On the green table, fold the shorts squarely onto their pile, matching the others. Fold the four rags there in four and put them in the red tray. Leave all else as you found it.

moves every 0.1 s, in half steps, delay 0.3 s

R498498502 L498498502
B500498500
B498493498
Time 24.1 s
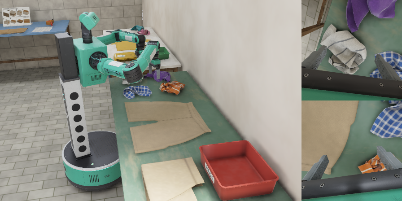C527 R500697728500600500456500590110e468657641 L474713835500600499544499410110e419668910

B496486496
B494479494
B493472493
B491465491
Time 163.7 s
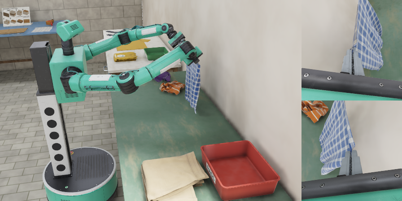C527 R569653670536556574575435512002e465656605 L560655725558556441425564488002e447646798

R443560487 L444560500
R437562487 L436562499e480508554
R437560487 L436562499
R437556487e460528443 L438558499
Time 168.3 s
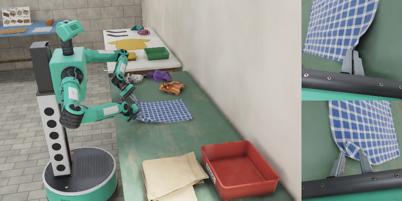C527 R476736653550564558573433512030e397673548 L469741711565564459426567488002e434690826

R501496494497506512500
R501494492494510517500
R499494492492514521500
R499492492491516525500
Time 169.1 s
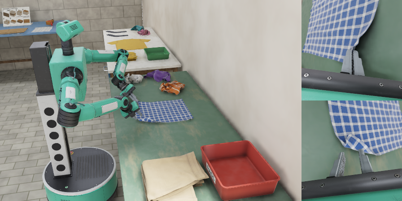C527 R475733648542577548586450506030e398673548 L469741711565564459426567488002e434690826

R498494496491516527500e541506511
R500492496491516527500
R500492498491516527500
R498492500491516527500
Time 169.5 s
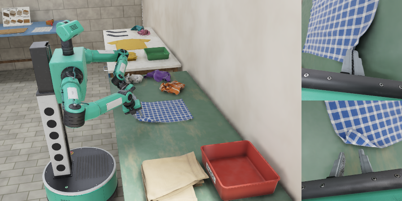C527 R475732646530587539595468498030e405674550 L469741711565564459426567488002e434690826

R498492500491516525500
R498492500491516525500
R500492500488518521500e544496519
R502492504486520516500e546494521
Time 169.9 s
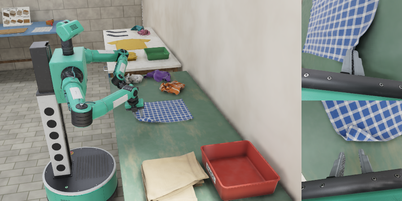C527 R475730646516594530598487488030e414676553 L469741711565564459426567488002e434690826

R505492507484524512500e547502526
R507492509483526508500
R513492510481526506500
R517492512481524506500
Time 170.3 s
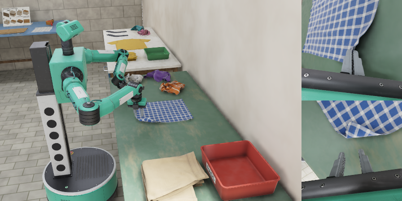C527 R475729646505598521597500475030e422675558 L469741711565564459426567488002e434690826

R515492514483522506500
R513492514485520504500
R509494511490514503500
R505496507492510503500
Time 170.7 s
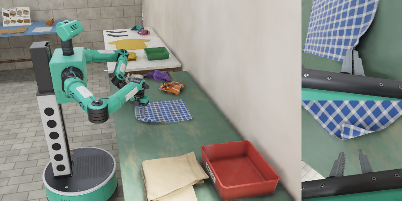C527 R479728648502600506590501455030e432676564 L469741711565564459426567488002e434690826

hold
hold
R498498502
hold
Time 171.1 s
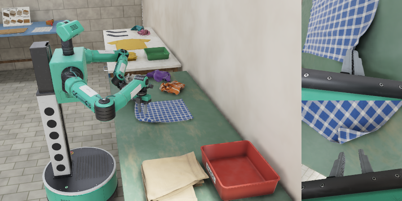C527 R480727649500600500586500448030e437676567 L469741711565564459426567488002e434690826

L498498502502500500510
R500498504500496500500
R499498508500490500496 L498496502500500500516
R498498514500484500500 L496492504
R500498518500478500497 L491488505
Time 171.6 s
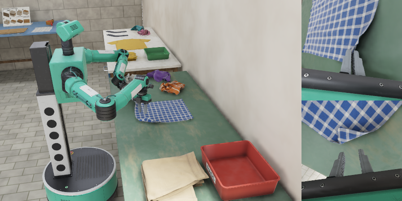C527 R480727650500600500586500449030e438676568 L469741711565565460426567488012e434689826

R502500520500472500500 L487484509
R501502522500468500497 L483482510
R501502522500468500500 L478478514
R499502522500468500500 L476478513
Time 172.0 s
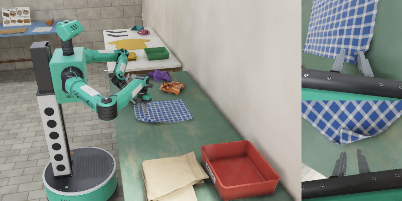C527 R481727653500600500593500463023e440676570 L468739712565565460426567488028e434688827

R499504522500466498500 L484482512
R499504522500466498494 L497488508502498504500
R502504520500466500500e518498518 L503488506501498508500
R502506518500468500497e516494516 L507486507503498510504
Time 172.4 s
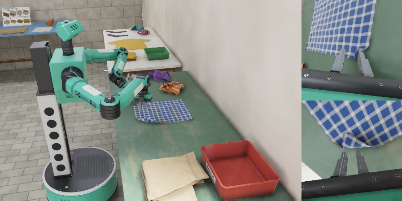C527 R481728657500600500599500483020e443677573 L464735715565565459426566488028e432686829

R500506518500468500500e513500512 L509482511503496512500
R498506518500468500500 L513478512504496517504
R500506516500466500500 L515480512504496517500
R500508514500466500496 L515482510504496517500
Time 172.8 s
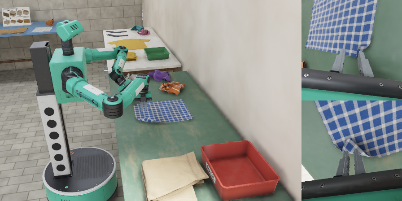C527 R482730661500600500600500507011e446677576 L466733716561569462423562488032e433681830

R500508514500468500500 L515484510502496516500e502464500
R498506514500468500500 L517484510502496516504
R499506512500466500500 L519486510504496517500
R499508512500466500495 L517488508504498517500
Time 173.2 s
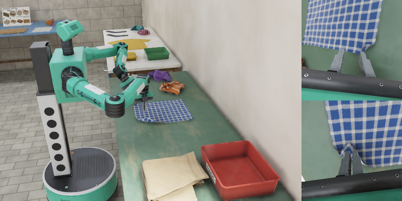C527 R482732664500600500595500532005e448678578 L469729718554577465416553487034e434673830

R499508510500468500500 L517490506504498517500
R499508510500468500500 L519492506504496517503
R499508508500466500500 L521494507504496517500
R499508508500466500500 L522496505504496515500
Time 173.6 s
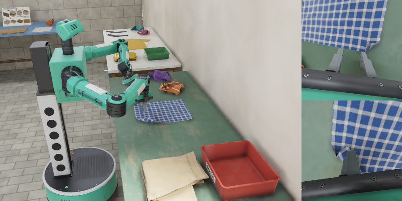C527 R483734666500600500584500554000e450679580 L473727720544584469410542486038e435668828

R497510508500468500500 L522498505507496513500
R497510506500468500500 L522498505509498513500
R499510506500466500500 L524498505509498513500
R499512506500466500500 L524498503511498513500e515484476
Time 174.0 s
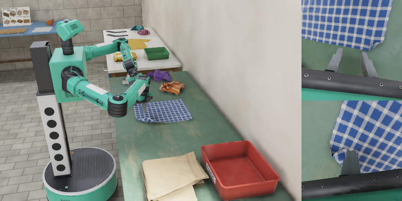C527 R483736668500600500569500572000e451680581 L478726721535589473407532485041e437665825

R497516506500468500500 L526500503511498511500
R498520504500468500500 L526500501509498511500
R498522502498474500500e505500507 L528498501509498511500
R498524502498484500500 L528500503509498513500
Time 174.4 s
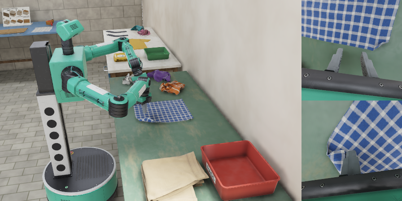C527 R483739669500600500549500587000e452682582 L483726721527594479404524486041e440662820

R498524502498492500500 L530502501509498513500
R498522502 L530504501509498513503
R498512500 L532502500509498511500
R498504500 L532502500509498511500
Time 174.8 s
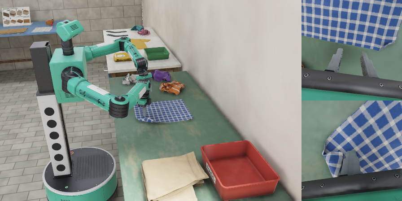C527 R483744669500600499535501594000e452682583 L490727722518597486402516486041e443662814

L534506498509498511500
L534508498511498511500
L532506498509498511500
L527504497507498509500
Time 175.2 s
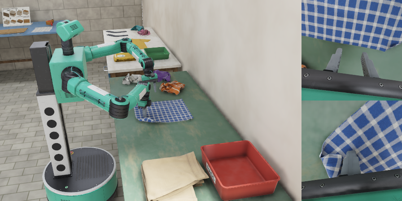C527 R483746670500600499534501594000e452683583 L498728721508599493401507485044e447662806

L520504498505498507500
L512504499504500504500
L506500501
hold
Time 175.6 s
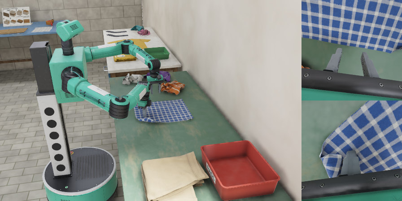C527 R483746670500600499534501594000e452683583 L503729720501600499401501484044e450664797

L498498502
hold
R498504500498500500512
R495504493
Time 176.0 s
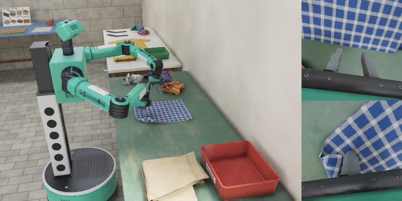C527 R483746670500600499534501594000e452683583 L505730720500600500401500484044e450664796

R493504489498500502521
R492504485
R491504487498502500512
R492504485
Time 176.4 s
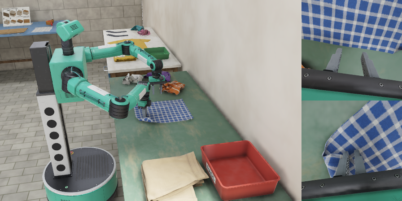C527 R483746668500600498534502594024e452683582 L505730720500600500401500484044e450664796

R492504485498500500512
R492504485498500502500
R491504487498500502512
R492504485
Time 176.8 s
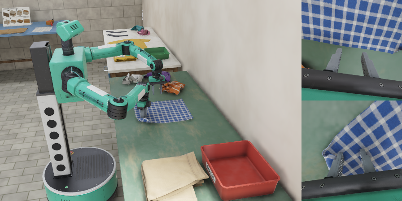C527 R482746666500600498534501594049e449682580 L505730720500600500401500484044e450664796

R492504485498500502512
R492504485
R492504485498500502512
R492504485
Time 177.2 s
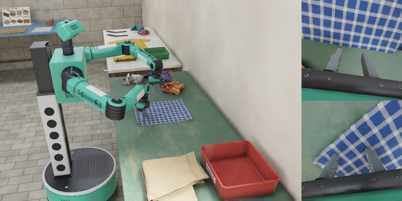C527 R481746663500600499534501594073e447682577 L505730720500600500401500484044e450664796

R492504485498502500512
R492502485
R492502485496500502512
R492502485496500502500
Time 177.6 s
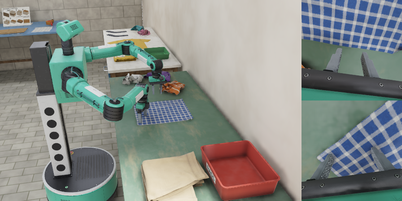C527 R479746660500600499534501594097e445682575 L505730720500600500401500484044e450664796

R491502487
R493502489
hold
hold
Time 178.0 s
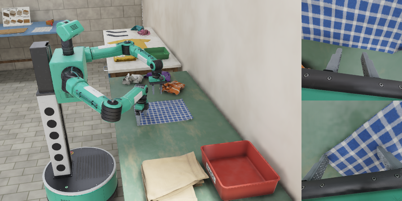C527 R478746657500600499534501594110e443681573 L505730720500600500401500484044e450664796

hold
R498500500 L490500499500504500497e500496498
R498498500498502502497 L480500496500510500492
R498492500498504500496 L467502490500516500500
R498488500498504500500 L455504487500522500491
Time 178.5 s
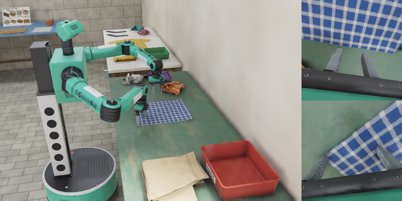C527 R478746657500600499534501594110e442681572 L505730720500600500401500485043e450664796

R498482502500504500500 L446506484500528500500
R500480502500506500500 L440506481500532500492
R500480502500506500500 L440506481500534500500e500500502
R500482502500506500500 L444508483500534500491e500498500
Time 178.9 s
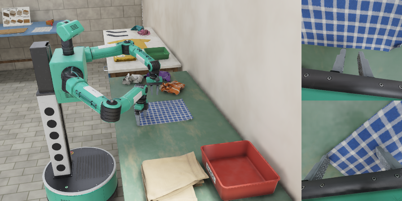C527 R478744656500600498536502593106e442681572 L498731718500600500400500498027e450664798

R500484502502506498500 L449508486500534500500
R502484500502506498500 L455508487500534500491
R502482500 L461506487500534500500
R502484502500506500493 L467508490500532500500
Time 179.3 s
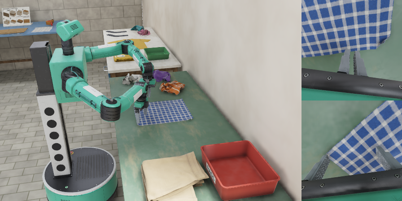C527 R479741657500600499540501592106e442680572 L486733714500600500402500522009e449663799

R504484502500516500500 L474510495500524502500
R508486501500526500489 L480510498500514502500
R515486496500530500500 L484508498500508500500
R521486492500532500492 L484508496500508500500
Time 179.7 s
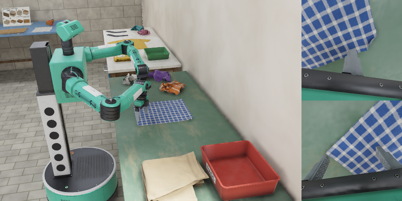C527 R479738657500600500544500590098e442679572 L478735711500600500410500544000e449665799

R529484491500534498500 L484508496500506500500
R533484492500534498492 L484508498498506500500
R539486490500534500500 L486508498498506500500
R544486489500534500492e513488512 L488510499500506500500
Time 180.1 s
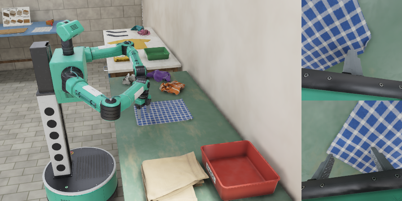C527 R483735655500600500563500578083e443678572 L475737710500600500414500551000e449666799

R546488487498534500500e513492512 L490510499500506500500
R548488487498534498492e515496514 L492510499500506500500
R550492490500534498500 L492512501500506500500
R551492492500534498493 L492516501500506500500
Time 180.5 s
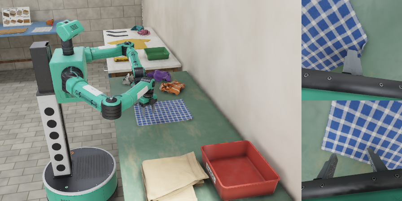C527 R492732653500600500580500559067e444677574 L473739710500600500416500554000e449667799

R551494496500532500500 L496514502500504500500e503506492
R551502498500532500494 L498518502e503508492
R548510500498528498500 L498520500500502500500e503510492
R544516501498522498500 L498522502502502502500
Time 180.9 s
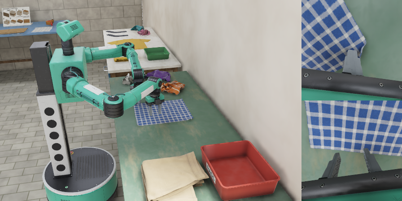C527 R503731651500600500593500538052e448676577 L472742710500600500418500558000e450669799

R536512502500516498500 L498514502
R524508501500512500500 L498510502
R512504501 L498506502
R502500502500502498497 L498502502
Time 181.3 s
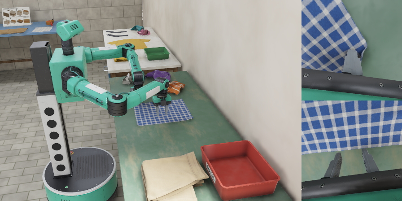C527 R513733651500600500598500520046e452678582 L472746709499600501419498559000e450671798

R498498502500500498497
hold
hold
hold
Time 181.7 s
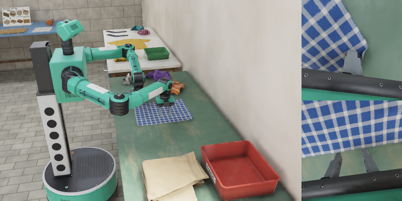C527 R516735650500600500599500516043e452678582 L472747709499600501419498559000e450671798

L493502505500500500512
L489502509500500502523
L487502511
L487502511500500500512
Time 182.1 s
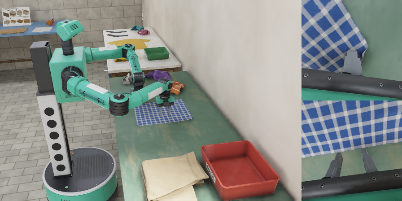C527 R516735651500600500599500516043e452678582 L471747710499600501419498559012e450671798

L485502510
L485502510502500500512
L485502510
L487502511500500502511
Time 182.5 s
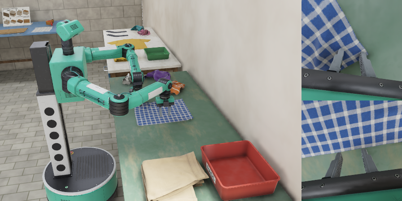C527 R516735651500600500599500516043e452678582 L469747711499600500419499559035e449671800

L487502511
L487502511500498500512
L485502510
L487500511
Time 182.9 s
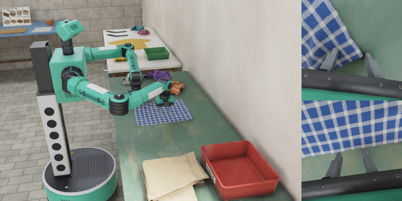C527 R516735651500600500599500516043e452678582 L467747713498600500419498559059e448671802

L489490507
L494478503500496500500
L500464502500492498500
L506458503498488498493e497476506
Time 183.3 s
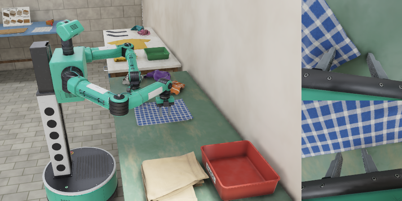C527 R516735651500600500599500516043e452678582 L465747715499600501419499558070e448670804

L516460504498480498500e498476504
L526468505500472500491e500486498
L541474507500466500500e500488498
L553478508500466500495
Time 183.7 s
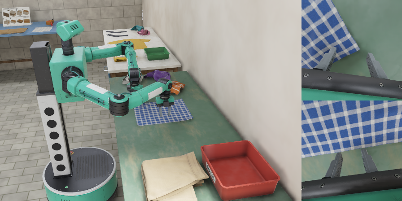C527 R516735651500600500599500516043e452678582 L466739715500600500414500551063e447666805

L565480512500466500500
L571482512500466500496
L575486513500466498500
L575490513500466498496
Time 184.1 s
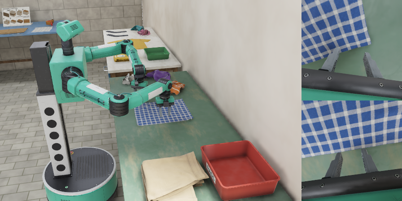C527 R516735651500600500599500516043e452678582 L478735716499600500404499528055e448664804

L573494513500468498500e509504475
L569498512500468500500e507502477
L559502511498472498500e509506475
L549508510500478498497
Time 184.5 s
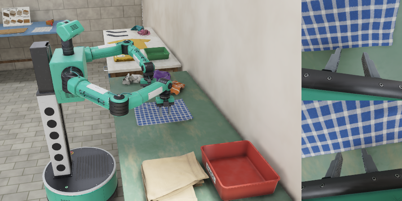C527 R516735651500600500599500516043e452678582 L494733719500600500400500504047e449664800

R498498502 L535510508500484498500
L525508507500488500500
hold
L502498502
